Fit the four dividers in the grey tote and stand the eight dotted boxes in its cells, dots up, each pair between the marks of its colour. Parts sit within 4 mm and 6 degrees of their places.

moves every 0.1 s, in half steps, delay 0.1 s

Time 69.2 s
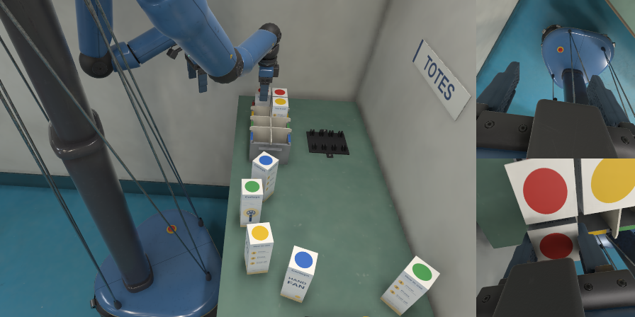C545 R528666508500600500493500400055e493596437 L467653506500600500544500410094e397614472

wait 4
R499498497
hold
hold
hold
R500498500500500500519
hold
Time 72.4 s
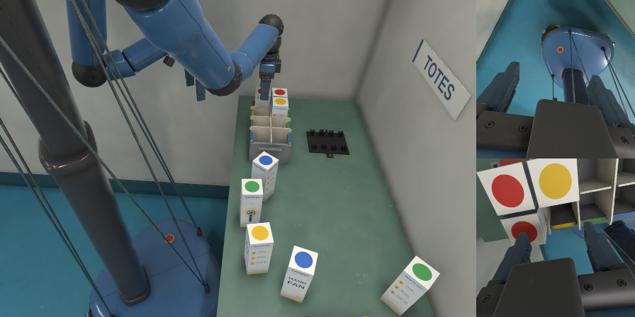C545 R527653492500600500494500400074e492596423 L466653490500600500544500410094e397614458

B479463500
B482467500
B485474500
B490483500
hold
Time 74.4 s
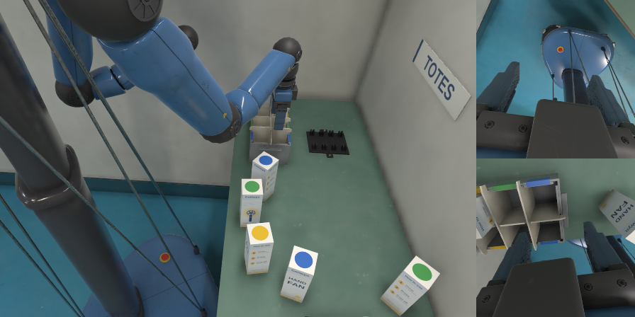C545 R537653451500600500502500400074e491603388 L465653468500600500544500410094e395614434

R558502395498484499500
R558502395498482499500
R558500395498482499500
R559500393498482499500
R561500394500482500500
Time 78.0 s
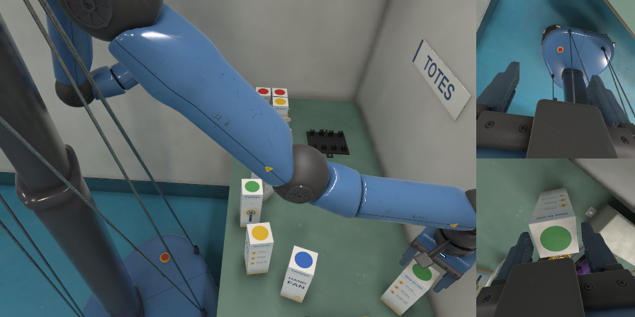C545 R604665331500600500564500423068e526592340 L465653468500600500544500410094e395614434

hold
R500498500500500500494
hold
R500498500501500498495
hold
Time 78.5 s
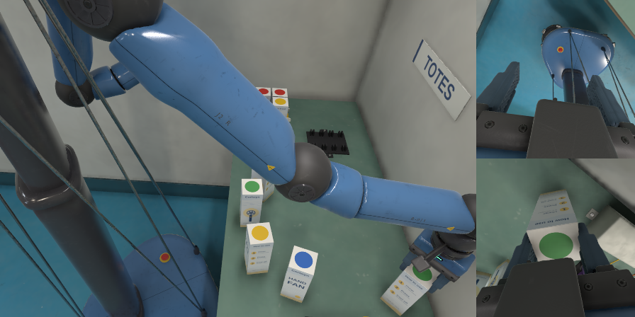C545 R604667331500600500564500423055e526592340 L465653468500600500544500410094e395614434

R500500500500500500500
R500496500
R498474504
R498452513500500500504
R494444542500504500500
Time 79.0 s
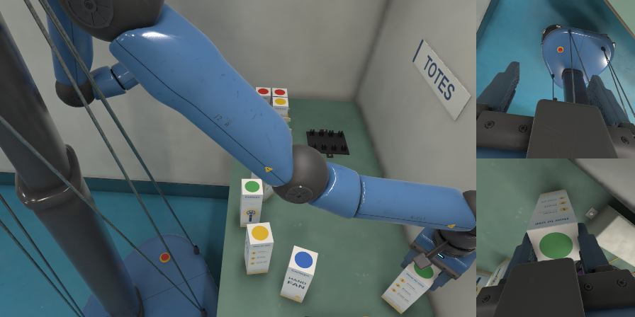C545 R604663332500600500564500423055e526593340 L465653468500600500544500410094e395614434

R489450573500506500500
R483462599500510500500
R476470616500514500500
R472474620500514500500
R470474620502514501500
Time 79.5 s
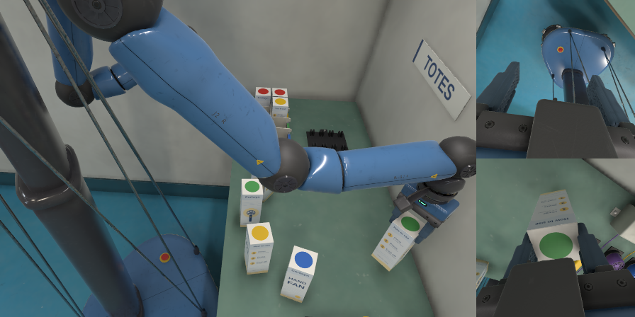C545 R600652356500600499557499418055e520597350 L465653468500600500544500410094e395614434

R465474617502516501500
R461472615500518500500
R459474614500518500500
R457474615502516501500
R451474612502518501500
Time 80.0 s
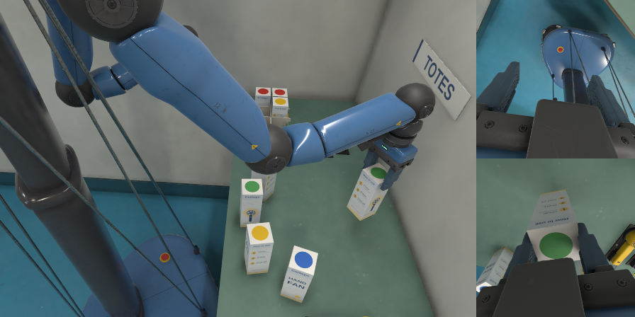C545 R589645389500600499543499410055e515600363 L465653468500600500544500410094e395614434

R448472610500518500500
R446472609500518500500
R443472608502518501500
R440474604502518501500
R435474601500520500500
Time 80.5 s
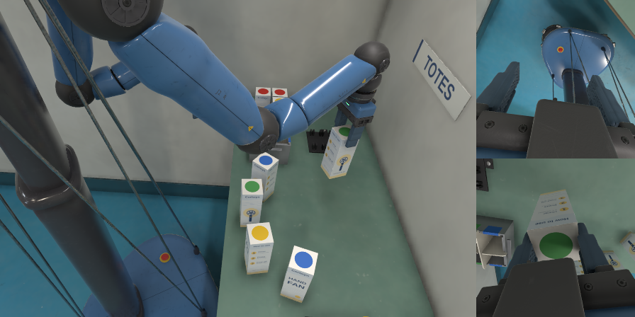C545 R573637422500600500525500403055e509599379 L465653468500600500544500410094e395614434

R431474599503518499500
R426472597505518498500
R419470589507518495500
R415470582511516492500
R412472579512516495500
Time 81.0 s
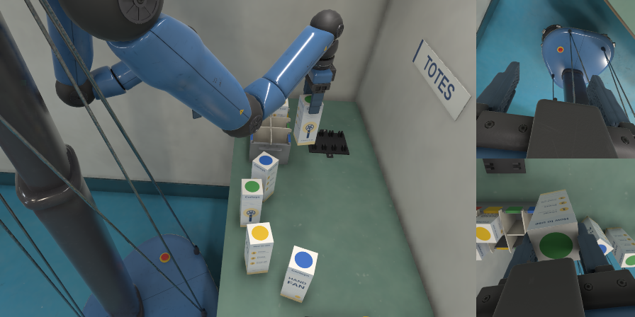C545 R551630448505600505508504400055e499599389 L465653468500600500544500410094e395614434

R412472579511516497500
R413474577509514500500
R419476575508512502500
R435486566500510504500
R452498554495508506500
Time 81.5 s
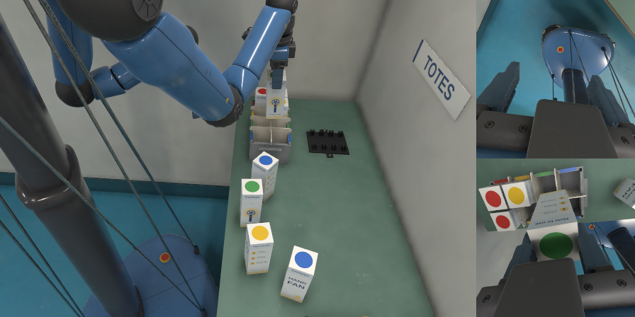C545 R530624467506599511496511401055e492598396 L465653468500600500544500410094e395614434

R470516536495504506500
R486530522495500504500
R496540512495500502500
R502544505495500502500
R505542507494500504500
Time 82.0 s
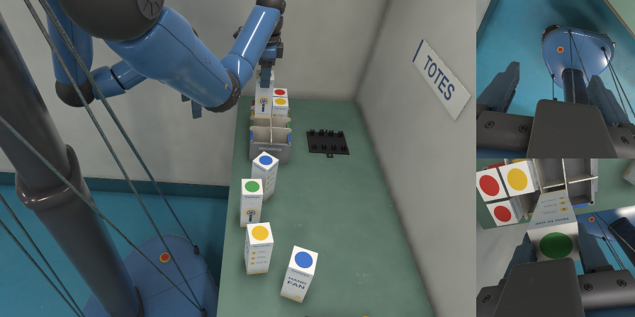C545 R525632475502600504493504400055e490593403 L465653468500600500544500410094e395614434

R504534509493500505500
R504518506
hold
hold
hold
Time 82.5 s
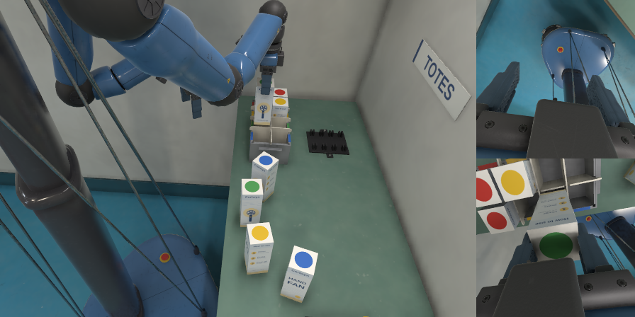C545 R526637477500600500493500400055e492591405 L465653468500600500544500410094e395614434

R499498497498500499500
R498498499
hold
R499500502
R500502500
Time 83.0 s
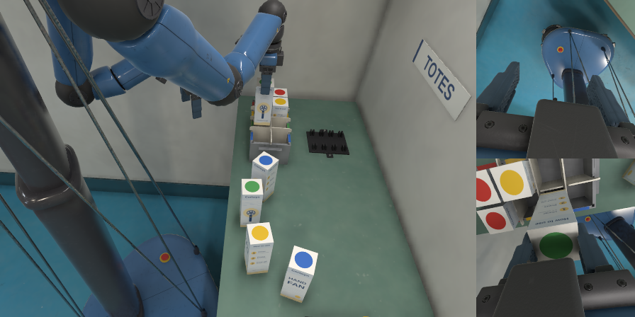C545 R525637477500600500493500400055e491591406 L465653468500600500544500410094e395614434

R500504500
R501512498
R503522499
R503532499
R502542501
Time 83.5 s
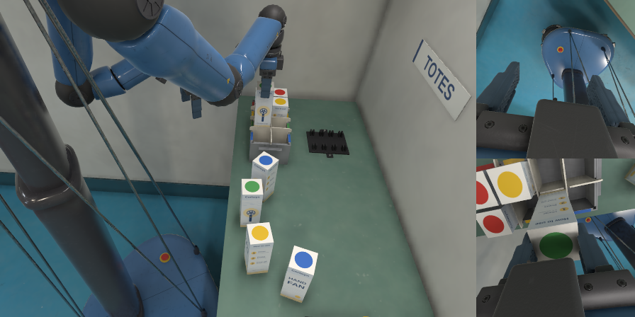C545 R526642477500600500493500400055e491591405 L465653468500600500544500410094e395614434

R500552500
R498562499
R498566499
R498562499
R500550500
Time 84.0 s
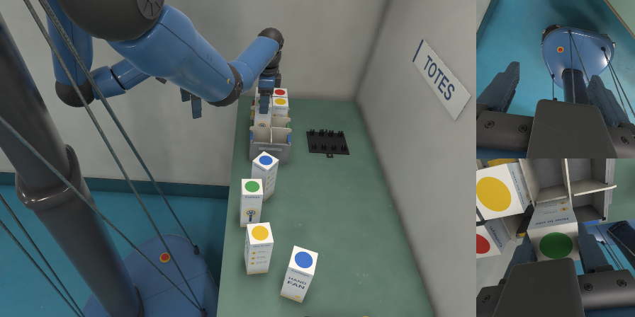C545 R526660477500600499493499400055e492591405 L465653468500600500544500410094e395614434

R500538500
R500524500
hold
hold
hold
R498498499500498500500
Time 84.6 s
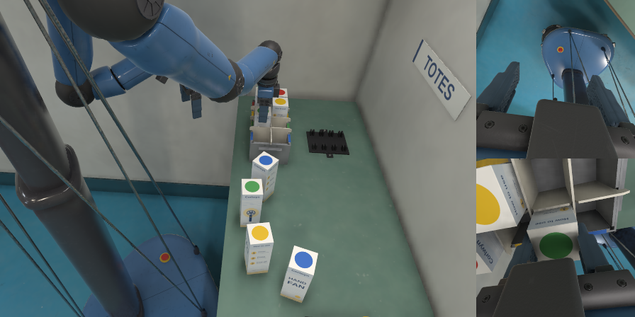C545 R526666477500600500493500400055e492589407 L465653468500600500544500410094e395614434

R498500499500498500519
hold
hold
hold
hold
hold
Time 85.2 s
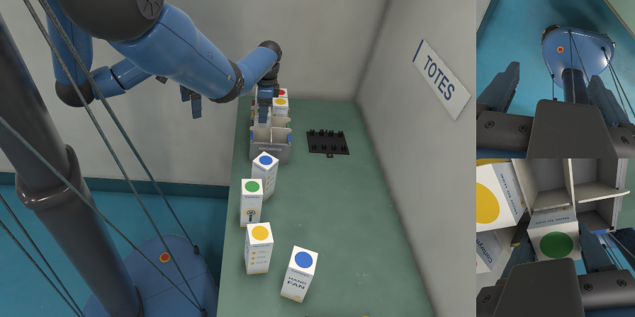C545 R526666477500600500494500400067e492590406 L465653468500600500544500410094e395614434

R500494500
R501474498
R501456494
R500454478500494500500
R498462456500486500500
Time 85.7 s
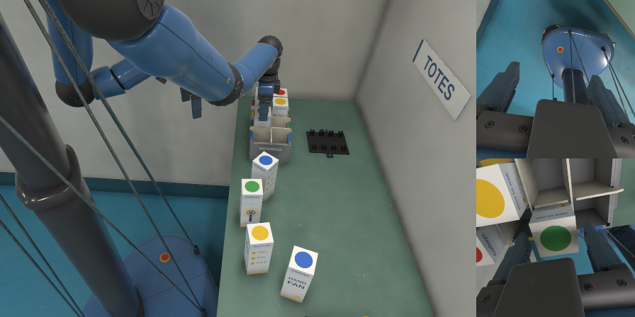C545 R526661476500600500494500400074e491591405 L465653468500600500544500410094e395614434

R496478424500472500500
R497490397500458500500
R498498386499448502500
R496500385499444502500
R496500385498444499500
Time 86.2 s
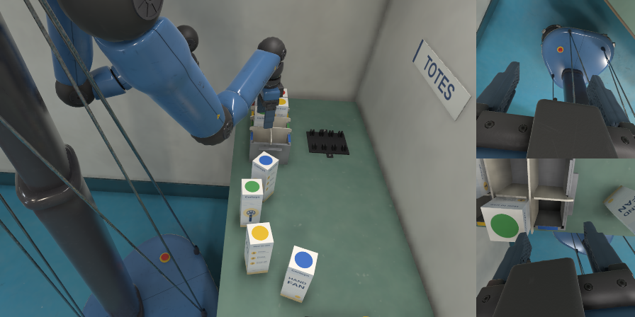C545 R525655451500600501530501405074e484608381 L465653468500600500544500410094e395614434

R497500388498444499500
R496500390498446499500
R496500394498452499500
R498500416497466501500
R500500444499478502500
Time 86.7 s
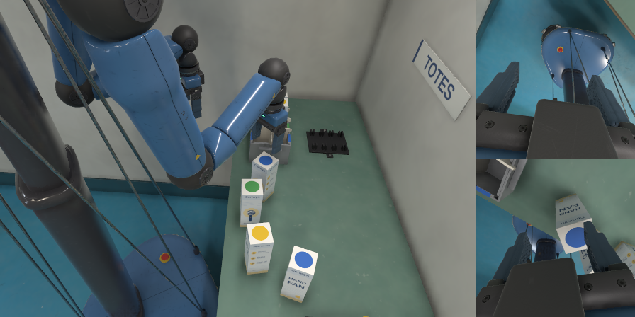C545 R524654424500600501568500427074e476615363 L465653468500600500544500410094e395614434

R498502472
R499502493498496499500
hold
hold
R500526500500500500494
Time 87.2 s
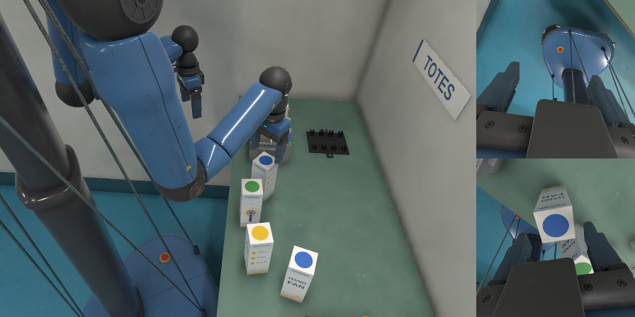C545 R524655417500600500576500435074e473616358 L465653468500600500544500410094e395614434

R501552498
R501556498
R500546500500502500500
R500528500500502500494
hold
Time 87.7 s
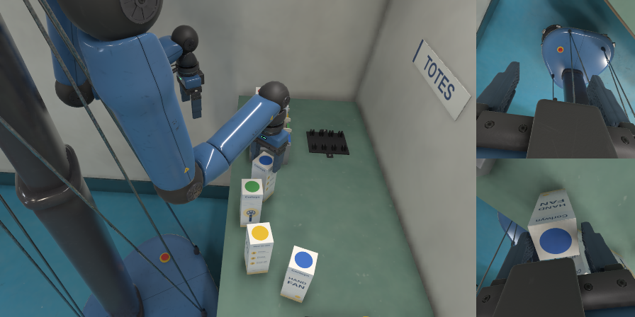C545 R524666417500600500575500434068e472616357 L465653468500600500544500410094e395614434

R500500500500500500494
hold
R500500500500500500494
hold
hold
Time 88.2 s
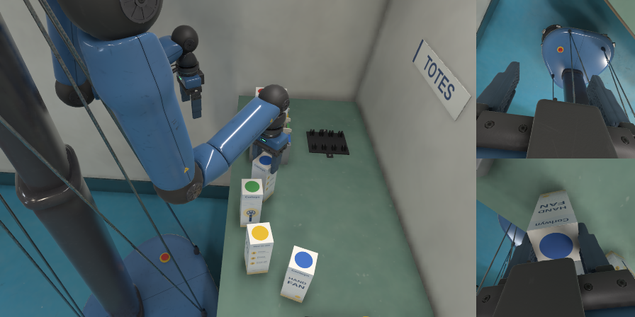C545 R524667417500600500575500434055e472616357 L465653468500600500544500410094e395614434

R498496499501500498500
R494476495507500495500
R489450495512498490504
R487426511514490487500
R486410531514480487500
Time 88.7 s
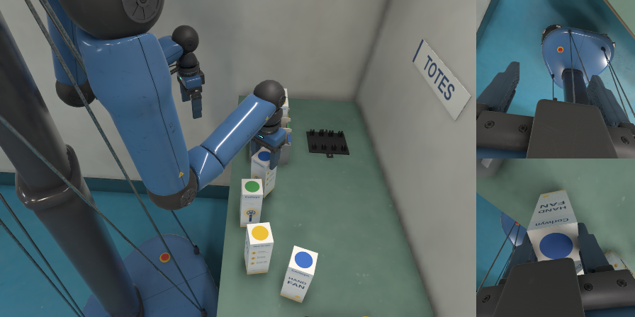C545 R522657417507599507577500437055e468617353 L465653468500600500544500410094e395614434

R488410550514472487500
R490418563514464485500
R490424567513458484500
R490428567513456484500
R494432569511460483500
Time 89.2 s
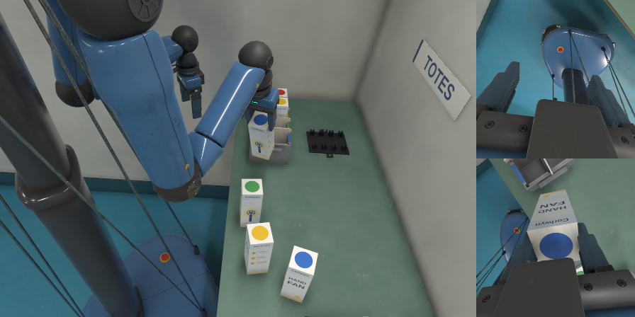C545 R519634434515596524594493467055e472616360 L465653468500600500544500410094e395614434

R495440567511466483500
R495456554509474487500
R497472537509482491500
R501488530503488495500
R505500530496492500500
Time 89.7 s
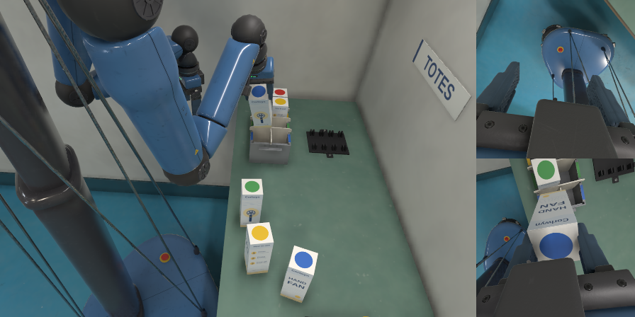C545 R518624446519592534598485487055e475614367 L465653468500600500544500410094e395614434

R508514529487496507500
R510524528481498511500
R512528529478500511500
R513528527476500512500
R514528525476500512500
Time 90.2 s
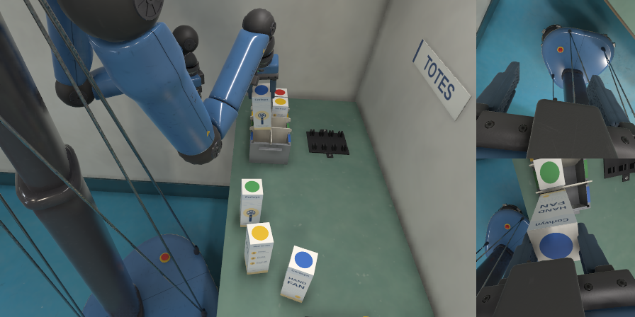C545 R521630454511598519599491492055e480610379 L465653468500600500544500410094e395614434

R514526525478500511500
R511524522481500511500
R511522519484500510500
R506512510491500504500
R501502503497500501500
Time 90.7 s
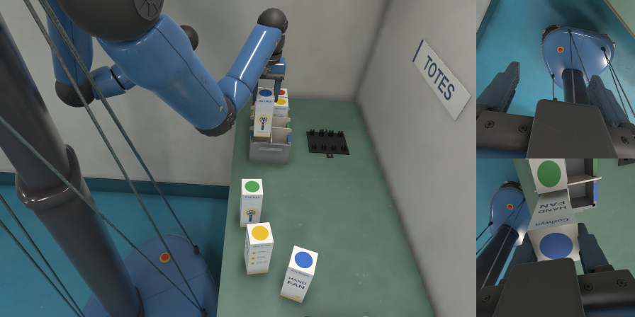C545 R525637461500600500600500493055e488602392 L465653468500600500544500410094e395614434

hold
hold
hold
hold
R501500503
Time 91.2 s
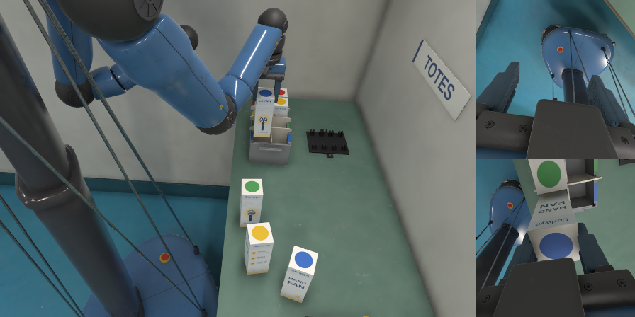C545 R524637460500600500600500493055e488601393 L465653468500600500544500410094e395614434

R501502503
R499502502500502500500
hold
R500502500
R500506500
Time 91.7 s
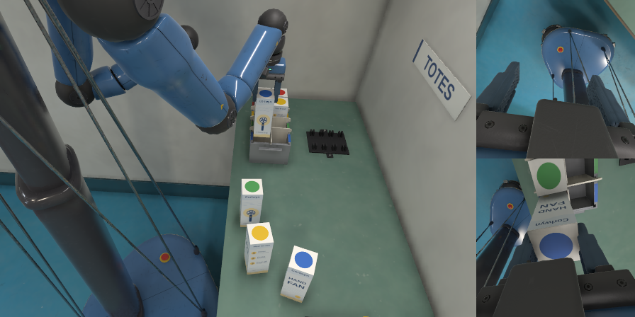C545 R524638461500600500600500492055e488601393 L465653468500600500544500410094e395614434

R502516501
R504526502
R504536502
R502546501
R498558499
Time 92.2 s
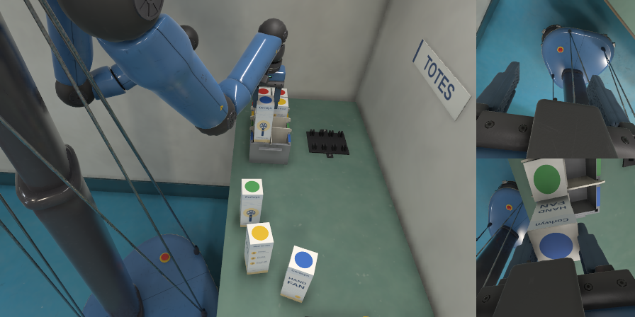C545 R525646462500600500600500492055e488601393 L465653468500600500544500410094e395614434

R496564498
R498564499
R500560500
R500546500
R500530500
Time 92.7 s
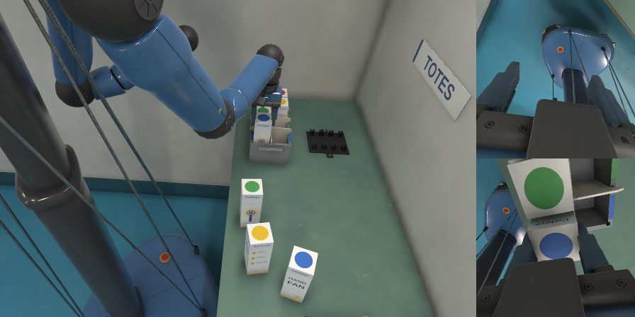C545 R525664461500600500600500492055e487603391 L465653468500600500544500410094e395614434

R498514499
hold
hold
R500498500
R500500500500500500519
hold
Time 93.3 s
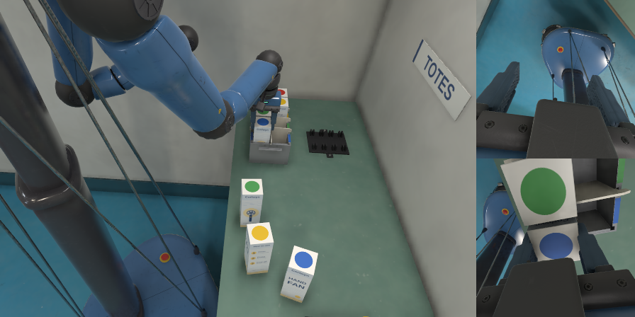C545 R525666461500600500600500492055e487603391 L465653468500600500544500410094e395614434

hold
hold
hold
hold
R500494500
R500472500
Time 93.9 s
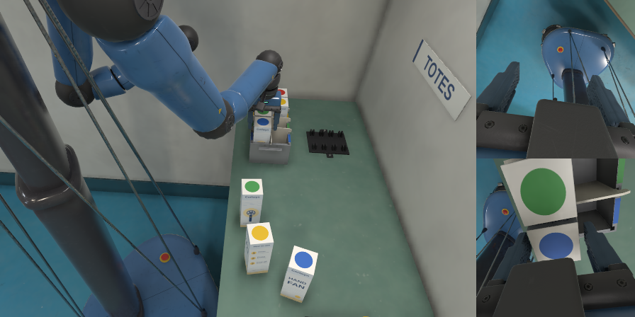C545 R525666461500600500600500492074e487603391 L465653468500600500544500410094e395614434

R500450500
R501446498
R500452500
R500472500
hold
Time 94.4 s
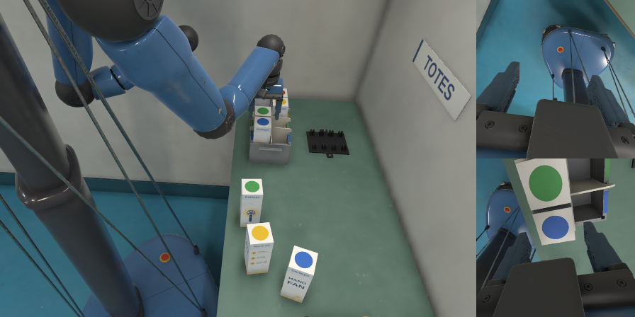C545 R525654461500600500600500492074e487603391 L465653468500600500544500410094e395614434

hold
R500500500
hold
B499505496
B498514488
B498524480
B498532474
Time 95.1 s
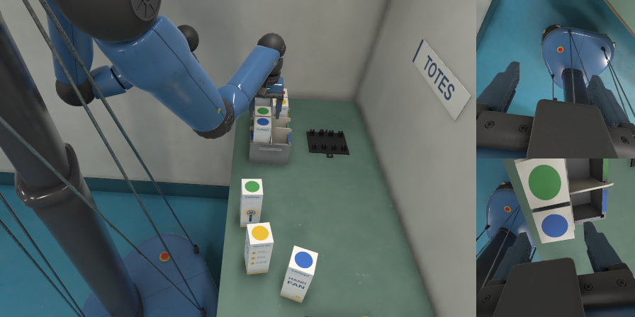C545 R525654461500600500600500491074e486602392 L465653469500600500542500409094e395614437

B497538469
B496543465
B496546463
B497546463
B497543464
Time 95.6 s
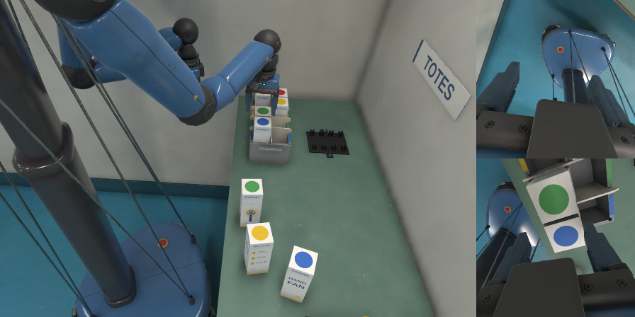C545 R522654468500600500598500479074e475602403 L464653483500600500531500405094e390614459

B497538468
B497532473
B498525479
B499516486
B500507494
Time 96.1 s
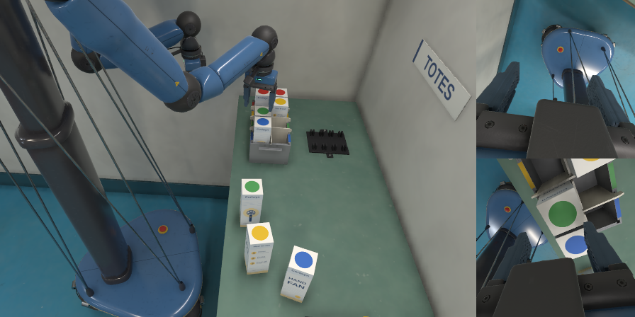C545 R521654474500600500595500468074e467602415 L465653496500600499520499402094e389614480

hold
hold
hold
hold
hold
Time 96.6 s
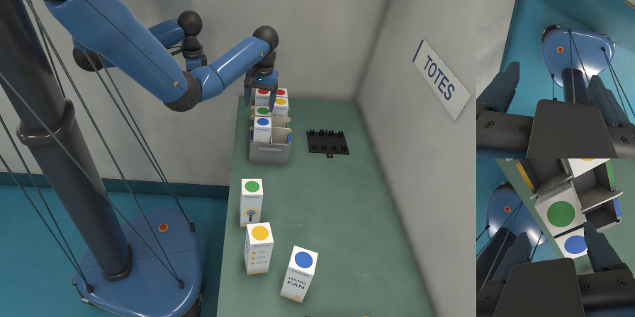C545 R522654473500600500594500467074e467602416 L466653495500600500519500402094e389614481

R502500474500508500500 B500500500
R509500439500516500500
R513500408500524500500
R515500387500532500500
R516502376500538500500
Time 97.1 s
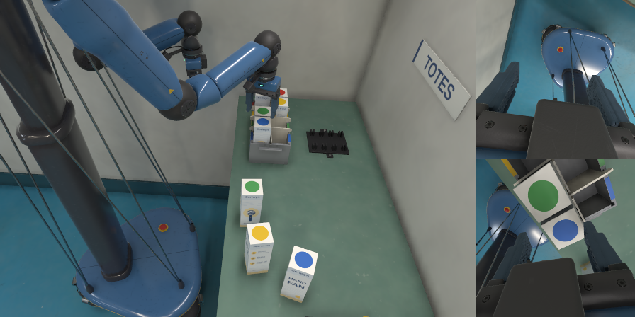C545 R524654459500600500588500453074e463608405 L466653496500600500519500402094e389614481

R516500376500540500500
R516500378500542500500
R515502379497546501500
R517502379497548501500
R518500377498546499500
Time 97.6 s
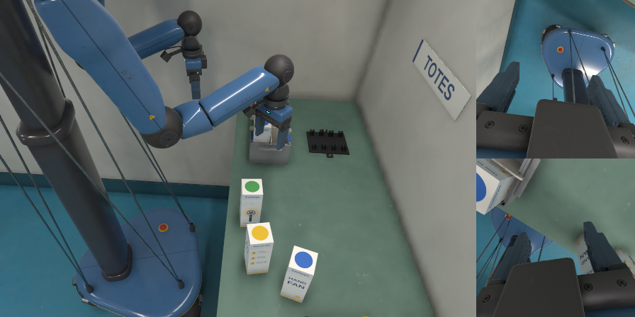C545 R528654427500600500566500425074e458613392 L465653496500600500519500402094e389614481

R517500374498548499500
R517502374500548500500
R518502377500548500500
R518500377497548501500
R518500377497546501500
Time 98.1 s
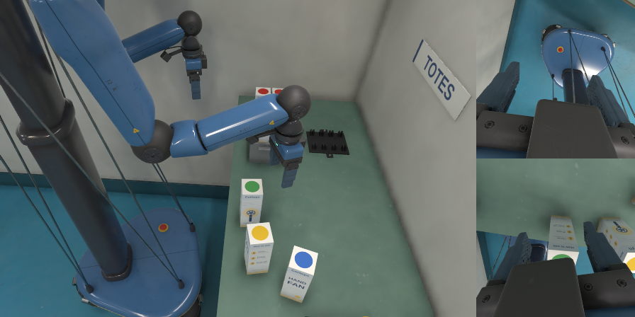C545 R532654393500600501525501403074e455614383 L466653496500600500519500402094e389614481

R518500377498544499500
R519500375498544499500
R519500375498542499500
R517500379498536499500
R517500387498532499500
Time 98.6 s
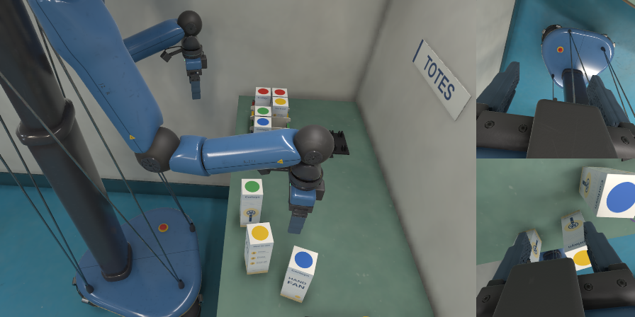C545 R537654359500600501483501401074e460613374 L466653496500600500519500402094e389614481

R513500412498524499500
R510498440497516501500
R507498470
R502498492500502500500
hold
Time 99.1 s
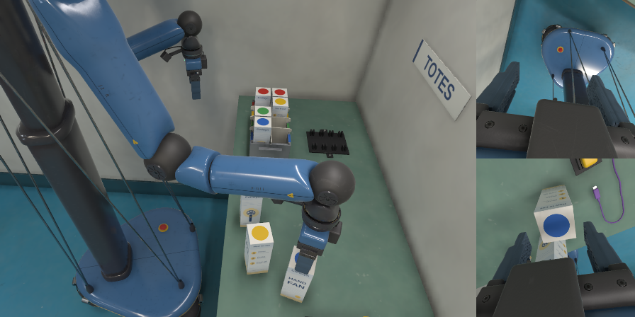C545 R540655338500600500464500407074e466610367 L466653496500600500519500402094e389614481

hold
hold
hold
R501528498500500500494
R501552498
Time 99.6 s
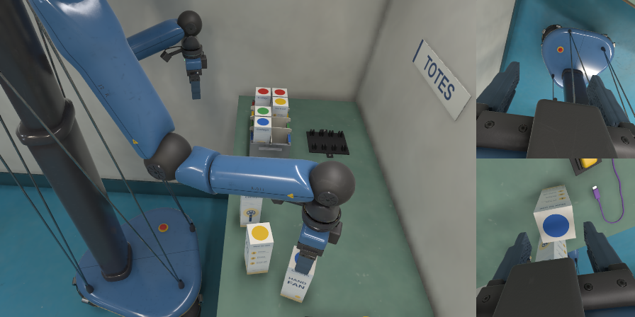C545 R540657338500600500464500407074e466610367 L466653496500600500519500402094e389614481

R500556500
R500548500
R500528500
R500508500498500499494
hold
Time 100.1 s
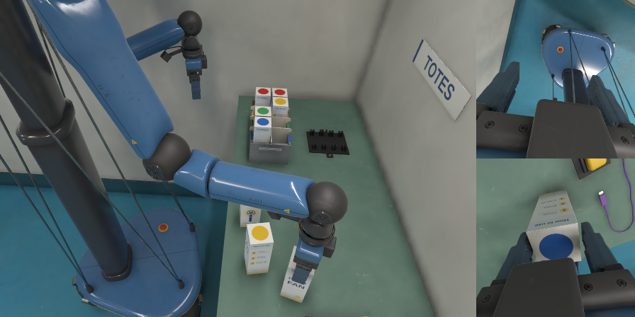C545 R540667338500600500464500407062e466610367 L466653496500600500519500402094e389614481

R498498499500498500494
hold
R500498500500500500494
hold
R500496500
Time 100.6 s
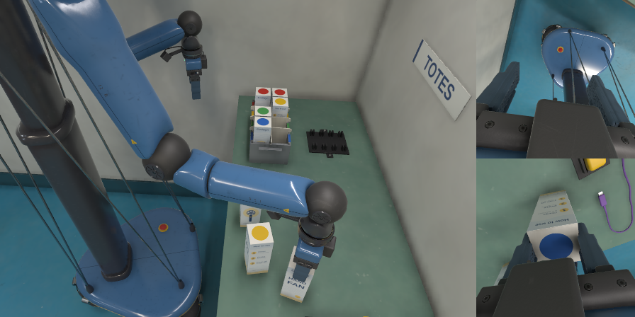C545 R540667338500600500464500407055e465610367 L466653496500600500519500402094e389614481

R500474504
R500450513500500500504
R500442538
R500444570500498500500
R500452597500494500500
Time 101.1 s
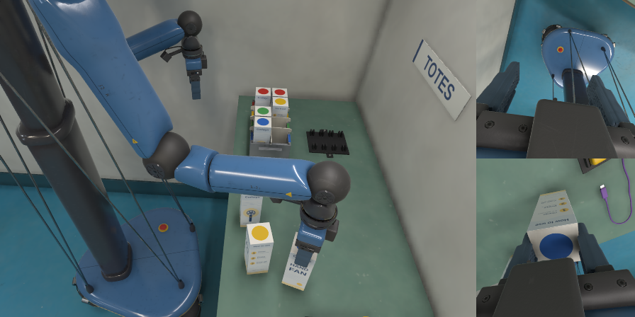C545 R540655346500600499465500406055e465611370 L466653496500600500519500402094e389614481

R500460610501492498500
R497464615502492496500
R493464615501492494500
R486462614501492489500
R483462613502492483500
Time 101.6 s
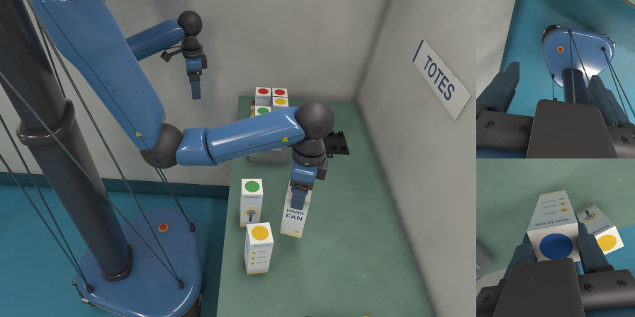C545 R539646374504600499471500404055e462612378 L466653496500600500519500402094e390614481

R481462612505490482500
R480462609506490483500
R482462605506490483500
R486464605508490484500
R487466604510490485500
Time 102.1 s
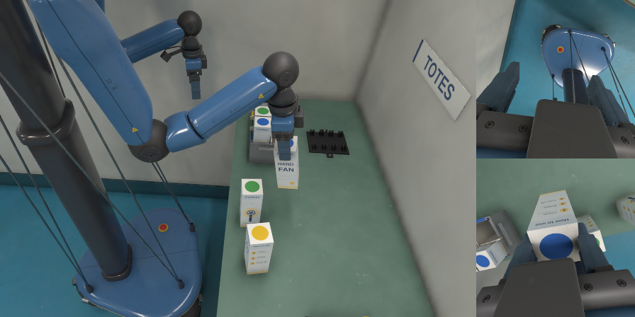C545 R534635405520598504481508402055e453615384 L465653496500600500519500402094e390614481

R487466604512490486500
R488466602514490487500
R491466601514490487500
R492468599513490489500
R493472593512492490500
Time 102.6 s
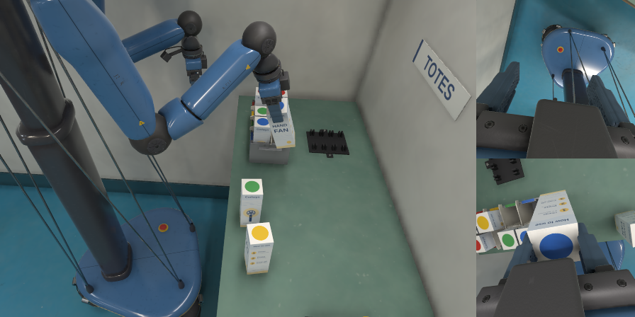C545 R530626433532593517492520402055e452614390 L466653496500600500519500402094e390614481

R497482577510494494500
R501494559505496498500
R508502545499496506500
R515508532494498512500
R521514529488500519500
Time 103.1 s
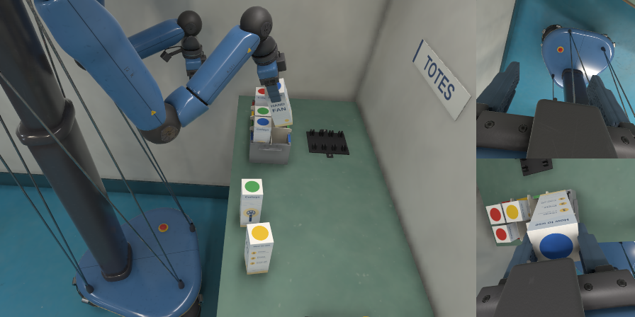C545 R531624451531593522496524403055e457612397 L465653496500600500519500402094e389614481

R524518528485500521500
R526518524484500523500
R526520520484500523500
R522526514485500520500
R519534512489500517500
